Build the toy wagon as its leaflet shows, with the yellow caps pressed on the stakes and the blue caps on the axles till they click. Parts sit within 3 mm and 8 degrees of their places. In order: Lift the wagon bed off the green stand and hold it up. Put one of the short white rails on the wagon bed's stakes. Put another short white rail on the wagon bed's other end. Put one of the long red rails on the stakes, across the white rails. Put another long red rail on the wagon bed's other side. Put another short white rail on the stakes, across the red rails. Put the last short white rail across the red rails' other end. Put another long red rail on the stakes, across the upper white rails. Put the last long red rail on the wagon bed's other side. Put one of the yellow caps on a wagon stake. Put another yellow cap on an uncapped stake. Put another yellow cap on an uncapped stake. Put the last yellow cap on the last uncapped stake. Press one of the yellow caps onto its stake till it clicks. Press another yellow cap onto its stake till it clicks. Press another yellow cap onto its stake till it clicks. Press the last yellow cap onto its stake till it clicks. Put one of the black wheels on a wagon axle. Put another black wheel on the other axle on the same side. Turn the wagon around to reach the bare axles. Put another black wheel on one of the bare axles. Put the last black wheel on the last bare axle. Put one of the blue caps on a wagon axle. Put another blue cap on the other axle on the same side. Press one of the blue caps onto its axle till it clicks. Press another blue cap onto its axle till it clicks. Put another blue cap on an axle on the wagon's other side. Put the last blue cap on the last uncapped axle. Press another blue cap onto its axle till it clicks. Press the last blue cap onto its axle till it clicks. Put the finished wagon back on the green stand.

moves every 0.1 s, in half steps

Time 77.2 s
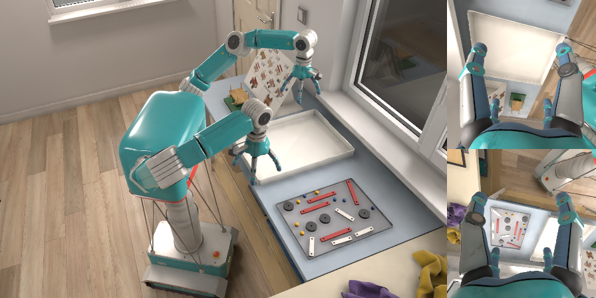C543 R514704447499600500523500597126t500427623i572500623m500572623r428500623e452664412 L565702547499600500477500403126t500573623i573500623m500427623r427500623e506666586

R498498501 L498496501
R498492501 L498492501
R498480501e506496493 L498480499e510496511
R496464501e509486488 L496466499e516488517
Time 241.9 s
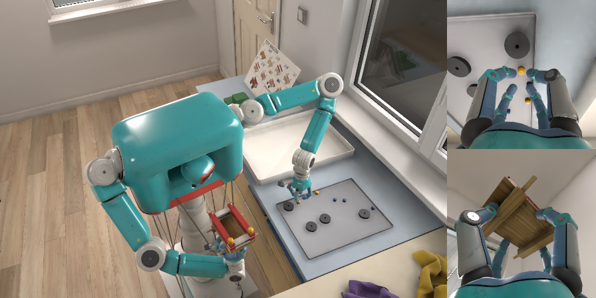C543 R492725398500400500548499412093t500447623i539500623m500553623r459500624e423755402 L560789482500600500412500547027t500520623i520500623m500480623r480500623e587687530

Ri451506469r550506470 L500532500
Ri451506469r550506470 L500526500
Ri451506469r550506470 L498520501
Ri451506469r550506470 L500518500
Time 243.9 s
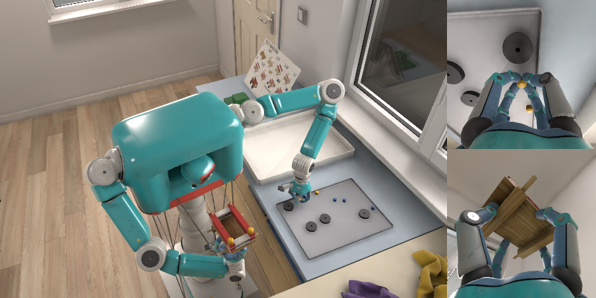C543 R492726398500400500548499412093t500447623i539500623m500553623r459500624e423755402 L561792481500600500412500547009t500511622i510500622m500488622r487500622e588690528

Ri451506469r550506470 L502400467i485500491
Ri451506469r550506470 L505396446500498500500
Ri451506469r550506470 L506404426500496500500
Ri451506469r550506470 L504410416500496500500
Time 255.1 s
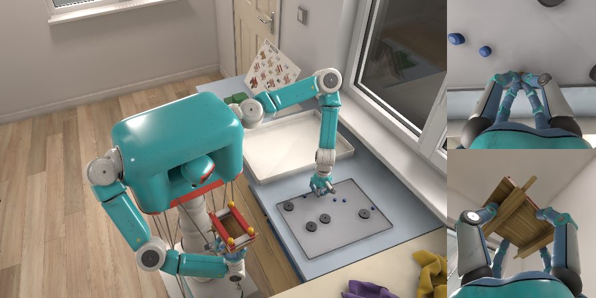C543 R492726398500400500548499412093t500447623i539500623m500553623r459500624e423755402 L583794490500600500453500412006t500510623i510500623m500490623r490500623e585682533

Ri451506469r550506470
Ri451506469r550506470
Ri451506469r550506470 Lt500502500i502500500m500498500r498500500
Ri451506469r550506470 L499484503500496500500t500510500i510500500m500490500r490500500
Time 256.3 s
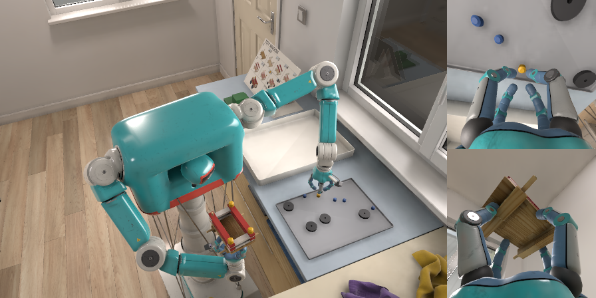C543 R492726398500400500548499412093t500447623i539500623m500553623r459500624e423755402 L584787490500600500477500403026t500520623i520500623m500481623r481500624e583678537

Ri451506469r550506470
Ri451506469r550506470
Ri451506469r550506470 L500498500
Ri451506469r550506470 L499506498
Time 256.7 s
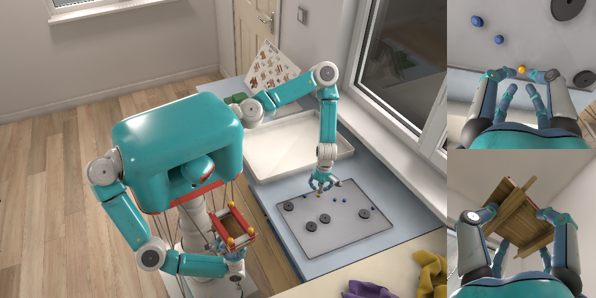C543 R492726398500400500548499412093t500447623i539500623m500553623r459500624e423755402 L584787490500600500477500403026t500520623i520500623m500481623r481500624e583678537

Ri451506469r550506470 L499522498
Ri451506469r550506470 L499532498
Ri451506469r550506470 L500530500
Ri451506469r550506470 L500524500
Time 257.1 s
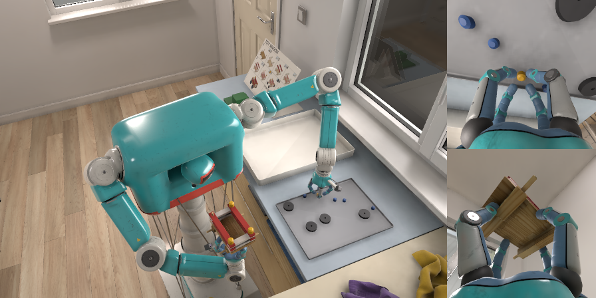C543 R492726398500400500548500412093t500447623i539500623m500553623r459500624e423755402 L583794490500600500477500403026t500520623i520500623m500481623r481500624e585682534

Ri451506469r550506470 L498520501
Ri451506469r550506470 L498514501
Ri451506469r550506470 L498506501
Ri451506469r550506470
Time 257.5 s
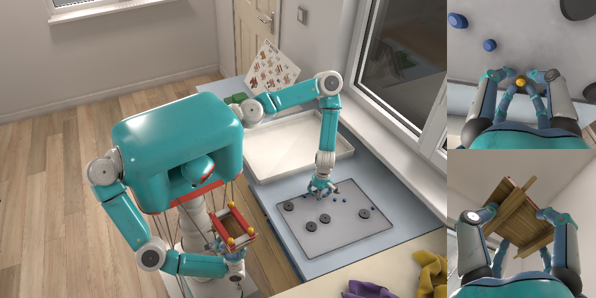C543 R492726398500400500548499412093t500447623i539500623m500553623r459500624e423755402 L583797489500600500477500403026t500520623i520500623m500481623r481500624e586684532

Ri451506469r550506470 L501498502
Ri451506469r550506470
Ri451506469r550506470
Ri451506469r550506470 Lt500495500i494500500m500505500r506500500
Ri451506469r550506470
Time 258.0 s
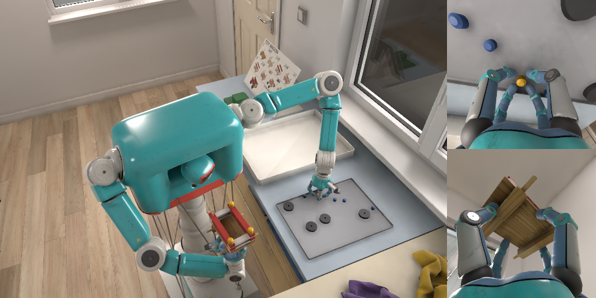C543 R492726398500400500548499412093t500447623i539500623m500553623r459500624e423755402 L584797490500600500477500403025t500519623i519500623m500481623r481500624e586684532

Ri451506469r550506470 Lt500495500m500505500r506500500
Ri451506469r550506470 Lt500495500i494500500m500506500r505500500
Ri451506469r550506470 Lt500496498i494500497m500506497r506500497
Ri451506469r550506470 Lt500492496i488500494m500512494r512500494
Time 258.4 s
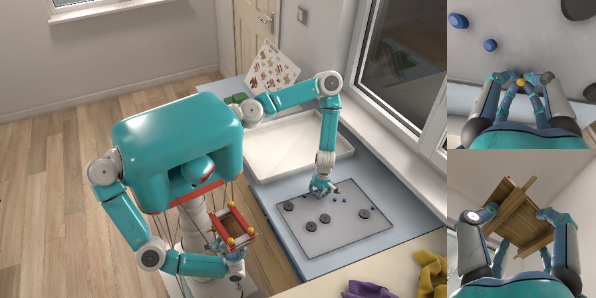C543 R492726398500400500548499412093t500447623i539500623m500553623r459500624e423755402 L584797490500600500477500403013t500513623i513500624m500487624r487500624e586684532

Ri451506469r550506470 Lt500488493i482500489m500517489r518500489
Ri451506469r550506470 Lt500488493i482500489m500517490r519500489
Ri451506469r550506470 L498488501r518500489
Ri451506469r550506470 L498462501
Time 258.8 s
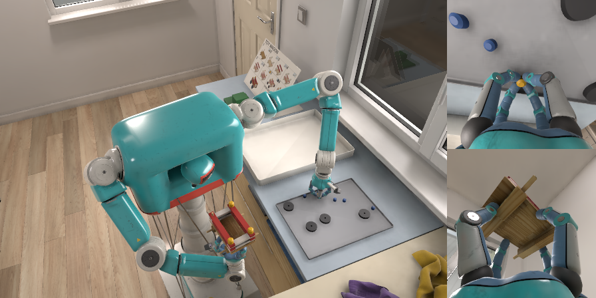C543 R492726398500400500548499412093t500447623i539500623m500553623r459500624e423755402 L584796490500600500477500403010t500511622i512500622m500488622r489500622e586684532

Ri451506469r550506470 L500432493
Ri451506469r550506470 L498406475499506498500
Ri451506469r550506470 L497392456500514500500
Ri451506469r550506470 L496394436500522500500
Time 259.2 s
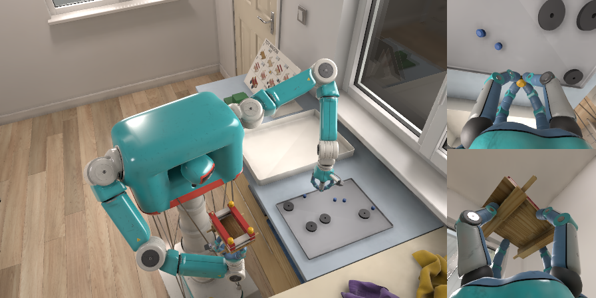C543 R492725398500400500548499412093t500447623i539500623m500553623r459500624e423755402 L583778484501600500472500404010t500511622i512500622m500488622r489500622e581676539

Ri451506469r550506470 L493400421500526500500
Ri451506469r550506470 L488406414500528500500
Ri451506469r550506470 L481408414500530500500
Ri451506469r550506470 L470408415500530500500
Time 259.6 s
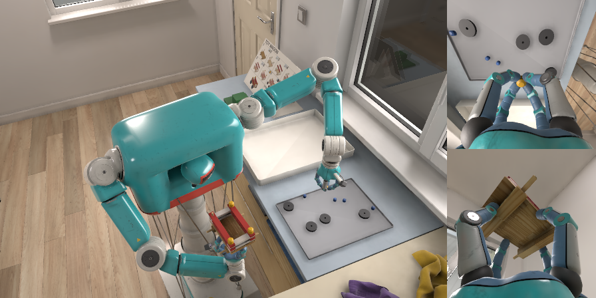C543 R492726398500400500548499412093t500447623i539500623m500553623r459500624e423755402 L581757466501600500453500412010t500511622i512500622m500488622r489500622e583674533

Ri451506469r550506470 L459412417500528500500e517490438
Ri451506469r550506470 L447414420500528500500
Ri451506469r550506470 L437416424500530500500
Ri451506469r550506470 L431422428500530500500
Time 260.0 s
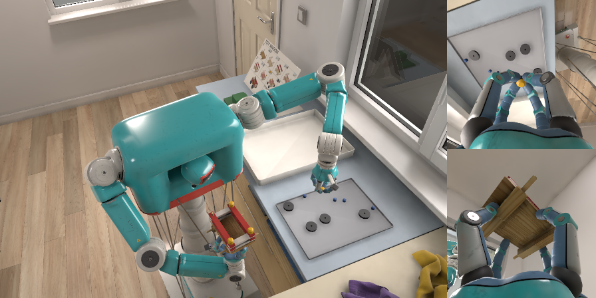C543 R492726398500400500548500412093t500447623i539500623m500553623r459500624e423756402 L570739449501600500434500425010t500511622i512500622m500488622r489500622e586672519

Ri451506469r550506470 L424424433500530500500
Ri451506469r550506470 L417424437500532500500
Ri451506469m499445479r550506470 L411424442500534500500e488468410
Ri451506469m499445479r550506470 L406426449500534500500e479464411
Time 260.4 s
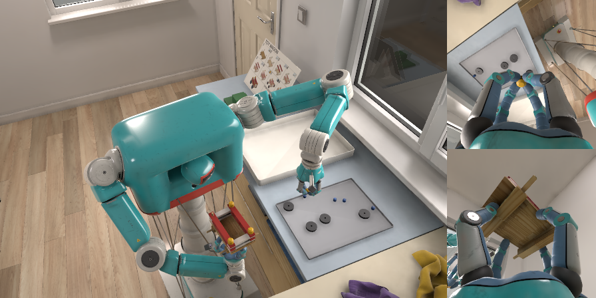C543 R492726398500400500548500412093t500447623i539500623m500553623r459500624e423755402 L552723435501600500418501443010t500511622i512500622m500488622r489500622e586667499

Ri451506469m499446479r550506470 L402426457500534500500e471464413
Ri451506469m499446479r550506469 L397428465500536500500e465464415
Ri451506469m499446479r550506470 L394430467500540500500e457462418
Ri451506469r550506470 L390436472500544500500e450464418
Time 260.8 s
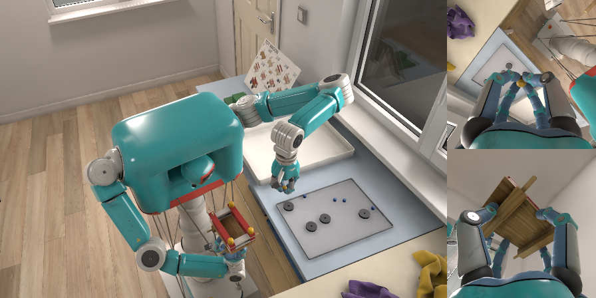C543 R492726398500400500548499412093t500447623i539500623m500553623r459500624e423755402 L531707426501600500405501468010t500511622i512500622m500488622r489500622e578659481

Ri451506469m499445479r550506470 L387448474500544500500e443468418
Ri451506469m499445479r550506470 L382462468498542501500e432472413
Ri451506469m499446479r550506470 L380476460500538500500e423480410
Ri451506469m499446479r550506469 L381488454500536500500e414490411
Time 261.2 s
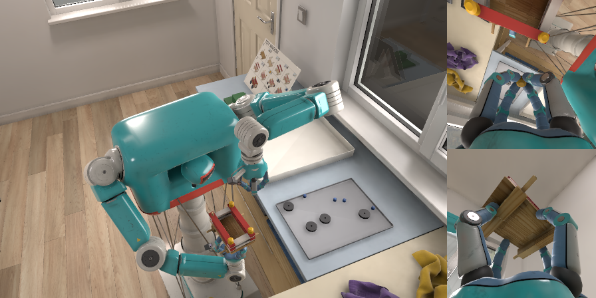C543 R492726398500400500548499412093t500447623i539500623m500553623r459500624e423755402 L506699419502600499400502499010t500511622i512500622m500488622r489500622e563652462

Ri451506469m499446479r550506470 L384498452500536500500e410496418
Ri451506469r550506470 L387500453498536501500
Ri451506469m499445479r550506470 L401506460497530499500
Ri451506469m499445479r550506470 L433520475497520499500
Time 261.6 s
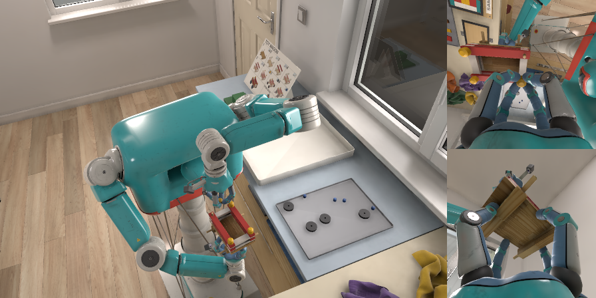C543 R492726398500400500548499412093t500447623i539500623m500553623r459500624e423755402 L482700409502600499403502524010t500511622i512500622m500488622r489500622e544652446

Ri451506469m499446479r550506470 L466526489498510501500
Ri451506469m499446479r550506469 L491516497
Ri451506469m499446479r550506470
Ri451506469r550506470
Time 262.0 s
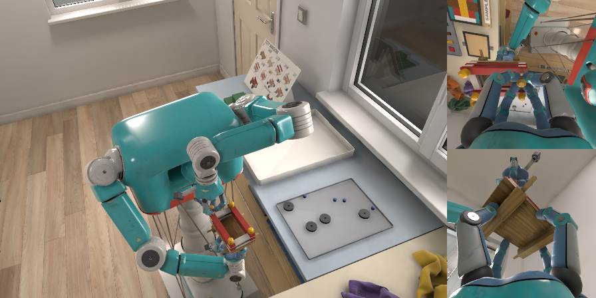C543 R492726398500400500548500412093t500447623i539500623m500553623r459500624e423755402 L478704407501600499404502528010t500511622i512500622m500488622r489500622e540654443

Ri451506469m499445479r550506470
Ri451506469m499445479r550506470
Ri451506469m499446479r550506470
Ri451506469m499446479r550506469 L498498504
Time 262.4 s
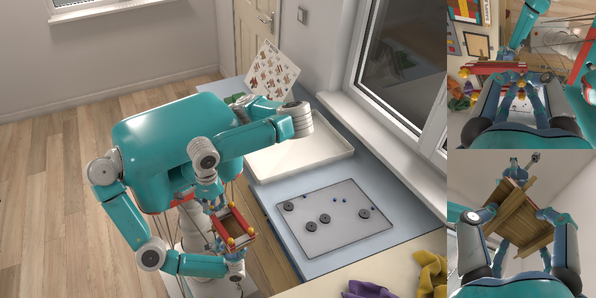C543 R492726398500400500548499412093t500447623i539500623m500553623r459500624e423755402 L478704407501600498404502528010t500511622i512500622m500488622r489500622e540654443

Ri451506469m499446479r550506470
Ri451506469m499445479r550506470
Ri451506469m499445479r550506470
Ri451506469m499446479r550506470
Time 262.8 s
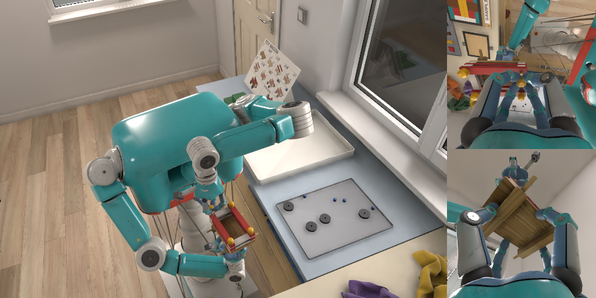C543 R492726398500400500548499412093t500447623i539500623m500553623r459500624e423755402 L477704407501600498404502528010t500511622i512500622m500488622r489500622e540654443

Ri451506469m499446479r550506469
Ri451506469m499446479r550506470 L498502501502500499500
Ri451506469m499445479r550506470 L500508500503500501500
Ri451506469m499445479r550506470 L500512500503500501500
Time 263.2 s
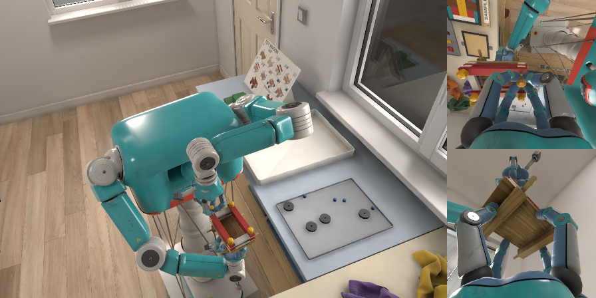C543 R492726398500400500548499412093t500447623i539500623m500553623r459500624e423755402 L477705407501600499404501528010t500511622i512500622m500488622r489500622e540655443

Ri451506469m499446479r550506470 L499514503
Ri451506469m499446479r550506469 L499516503
Ri451506469m499446479r550506470 L498518501
Ri451506469m499445479r550506470 L498512501
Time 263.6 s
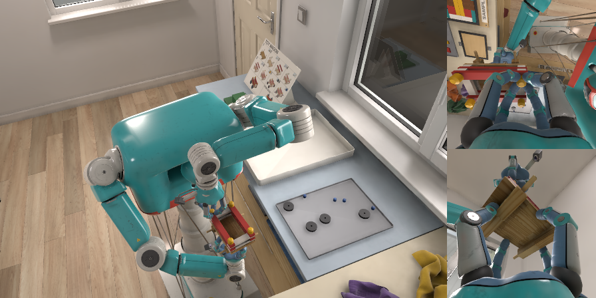C543 R492726398500400500548499412093t500447623i539500623m500553623r459500624e423755402 L477709407501600500404501528010t500511622i512500622m500488622r489500622e541657442

Ri451506469m499445479r550506470
Ri451506469m499446479r550506470 L499498503
Ri451506469m499446479r550506469
Ri451506469m499446479r550506470 Lt500491495i485501492m500513493r516501491
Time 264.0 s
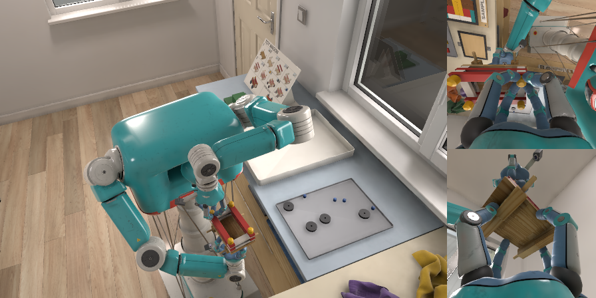C543 R492726398500400500548499412093t500447623i539500623m500553623r459500624e423755402 L477710407501600500404501528010t500511622i512500622m500488622r489500622e541657442

Ri451506469m499446479r550506470 L498498501t500496498i494500497m500506498r507500497
Ri451506469m499445479r550506470 L498500501t500501500i501500500m500499500r499500500
Ri451506469m499445479r550506470 L498498501t500502500i502500500m500498500r498500500
Ri451506469m499446479r550506470 L499494503t500503500i503500500m500497500r497500500
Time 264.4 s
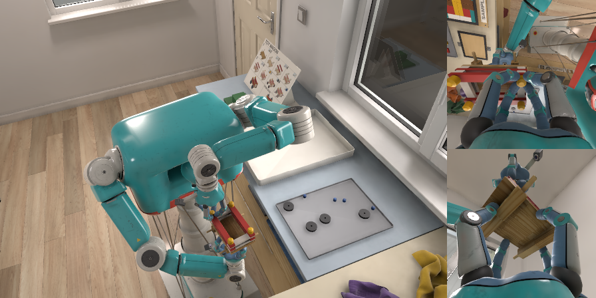C543 R492726398500400500548499412093t500447623i539500623m500553623r459500624e423755402 L477710407501600500404501528013t500513622i513500623m500487623r487500623e541658441

Ri451506469m499446479r550506469 L499484503t500504500i504500500m500496500r496500500
Ri451506469m499446479r550506470 L498474501t500505500i505500500m500495500r494500500
Ri451506469m499446479r550506470 L498470501i505500500
Ri451506469m499445479r550506470 L499470503t500503500m500497500
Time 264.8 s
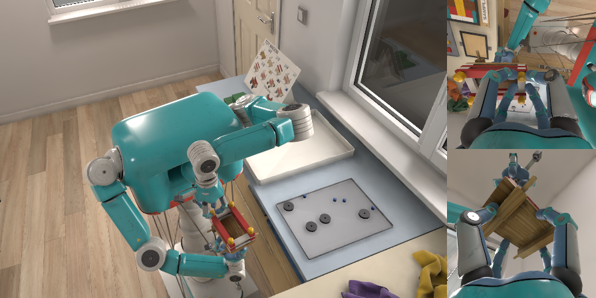C543 R492726398500400500548499412093t500447623i539500623m500553623r459500624e423755402 L477706407501600500404501528022t500518622i518500622m500482622r482500623e540656442

Ri451506469m499445479r550506470 L499480503t500502501i502500501m500498501
Ri451506469m499446479r550506470
Ri451506469m499446479r550506469 L498496501
Ri451506469m499446479r550506470 Lr499500500
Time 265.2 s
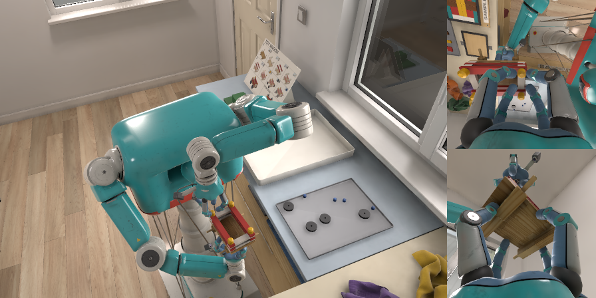C543 R492726398500400500548499412093t500447623i539500623m500553623r459500624e423755402 L477703407501600500404501528027t500520623i520500623m500480623r481500623e540655443

Ri451506469m499445479r550506470 Lt500497500i497500500m500503500r502500500
Ri451506469m499445479r550506470 L499500503t500495500i494500500m500505500r504500500
Ri451506469m499446479r550506470 L498502501t500495500m500506500
Ri451506469m499446479r550506469 L498504501t500495500i494500500m500506500r504500500
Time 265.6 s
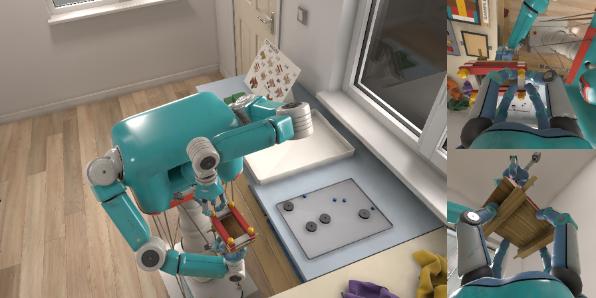C543 R492726398500400500548499412093t500447623i539500623m500553623r459500624e423755402 L477704407501600500404501528019t500516623i516500624m500484624r483500623e540655443

Ri451506469m499446479r550506470 L498504501t500495500i494500500m500506500r504500500
Ri451506469m499445479r550506470 L501502502t500495500i494500499m500506499r504500500
Ri451506469m499445479r550506470 L501502502498500501500t500495500i494500499m500506499r505500500
Ri451506469m499446479r550506470 L499504503t500495500i494500500m500506500r505500500
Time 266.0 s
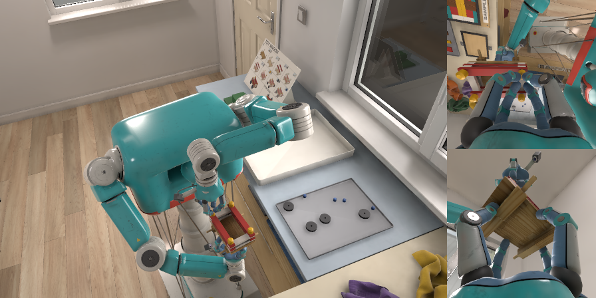C543 R492726398500400500548499412093t500447623i539500623m500553623r459500624e423755402 L478705407501600500404501528007t500510623i510500623m500490623r487500623e541656442

Ri451506469m499446479r550506469 L499504503t500495500i495500500m500505500r505500500
Ri451506469m499446479r550506470 L498508501t500495500i494500500m500505500r505500500
Ri451506469m499445479r550506470 L497512502t500495499m500505499r505500500
Ri451506469m499446479r550506470 L498516504r506500500
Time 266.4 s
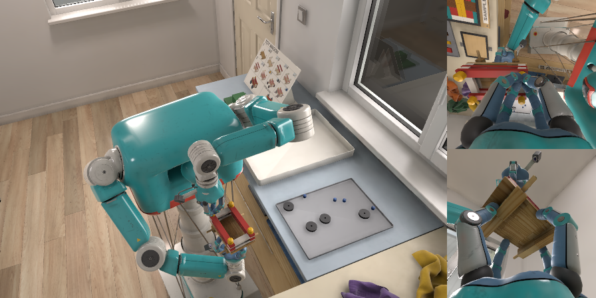C543 R492726398499400501548499412093t500447623i539500623m500553623r459500624e423755402 L477707407500600499404501528001t500507624i508500625m500493625r491500624e541656442

Ri451506469m499446479r550506469 L498518504i494500497m500505497r504500498
Ri451506469m499446479r550506469 L499516503t500493496i489500494m500510494r509500495
Ri451506469m499446479r550506469 Lt500492495i487500492m500512493r510500493
Ri451506469m499446479r550506469 Lr510500494
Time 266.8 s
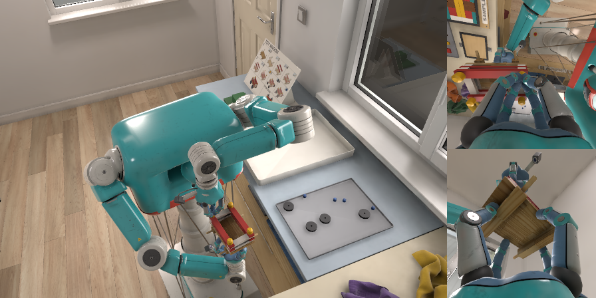C543 R491727398498400502548498412093t500447623i539500623m500553623r459500624e425755403 L477708407500600499404500528001t500507624i507500625m500493624r491500624e541657442

Ri451506469m499446479r550506469 Li487500493
Ri451506469m499446479r550506469
Ri451506469m499446479r550506469 L505490504
Ri451506469m499446479r550506469 L512468507
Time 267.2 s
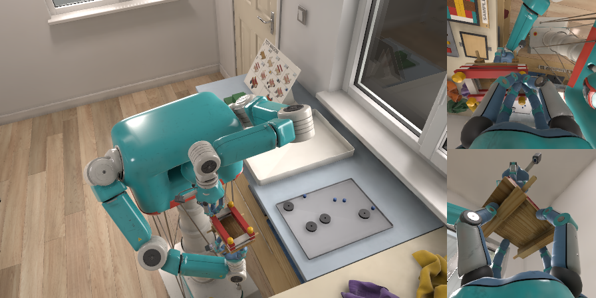C543 R492725399498400501548498412093t500447623i539500623m500553623r459500624e425755402 L478706408500600499404501528000t500506623i507500625m500494624r492500623e541657442

Ri451506469m499446479r550506470 L539466522
Ri451506469m499445479r550506470 L569480538t500492496i487500493m500512494r510500495e566490545
Ri451506469m499445479r550506470 L569500538t500491495i486500492m500512493r511500494
Ri451506469m499446479r550506469 L545514528
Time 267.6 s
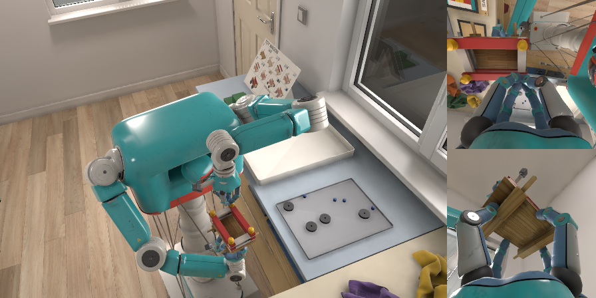C543 R492725399500400500548499412093t500447623i539500623m500553623r459500624e423755402 L490704414500600499404500528000t500506623i507500625m500494624r492500623e552655449

Ri451506469m499446479r550506469 L518518512
Ri451506469m499446479r550506469 L506518506m500512493
Ri451506469m499446479r550506470 L501518504t500493497i488500494m500510495r508500496
Ri451506469m499446479r550506470 L499520503t500495497i491500495m500506497r505500497
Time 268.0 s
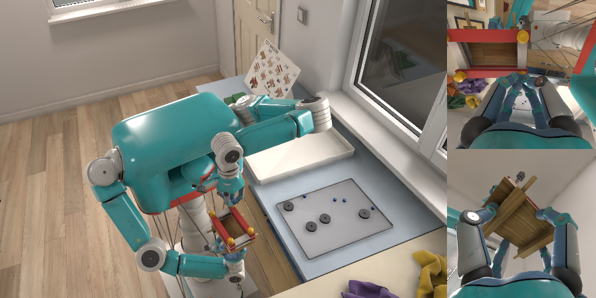C543 R492727399500400502548498412093t500447623i539500623m500553623r459500624e423755402 L492708415500600499404501528000t500506624i507500625m500495623r492500623e555657451

Ri451506469m499446479r550506470 L498518504t500493496i488500493m500510495r509500495
Ri451506469m499446479r550506470 Lt500491495i486500492m500511494r511500494
Ri451506469m499446479r550506470 Lt500492496i487500493m500509496r510500495
Ri451506469m499446479r550506470
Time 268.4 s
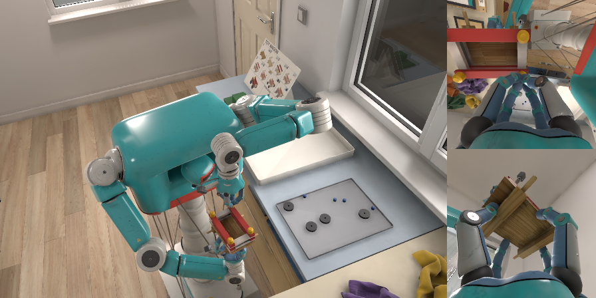C543 R492727398500400503548497412093t500447623i539500623m500553623r459500624e424755402 L492708415500600499404501528000t500506624i507500625m500496622r492500623e555657451

Ri451506469m499446479r550506470 L498510501
Ri451506469m499446479r550506470 L498500501
Ri451506469m499446479r550506470 L498486501
Ri451506469m499446479r550506470 L498476501m500510495
Ri451506469m499446479r550506470 L498472501t500491495i486500492m500511494r511500494
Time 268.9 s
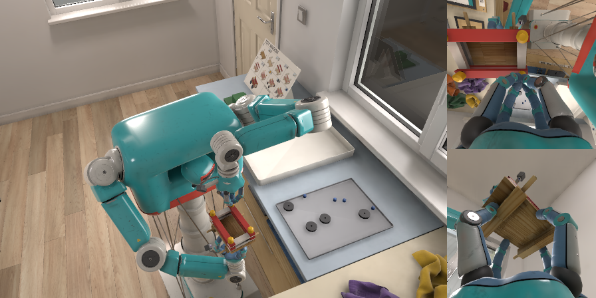C543 R492725398499400502548498412093t500447623i539500623m500553623r459500624e424755401 L492706415501600499404501528000t500506624i507500625m500495623r492500623e555656451

Ri451506469m499445479r550506470 L498478501
Ri451506469m499445479r550506470
Ri451506469m499446479r550506470 L499496503
Ri451506469m499446479r550506469
Ri451506469m499446479r550506470
